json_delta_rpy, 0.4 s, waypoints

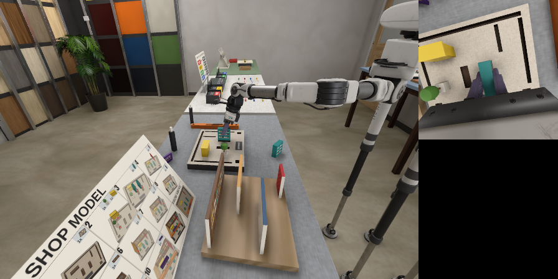R 899 8 87, 33 1 -94, 1 -100 0, 22. Base. Camera 811 899 549, 16 -86 -49, -99 -16 -5

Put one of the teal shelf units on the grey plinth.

{"arm": {"position": {"x": -0.6, "y": -0.6, "z": -7.0}, "grip": 0.14}, "base": {"forward": 0.0, "left": 0.2, "turn_left": 0.0}}
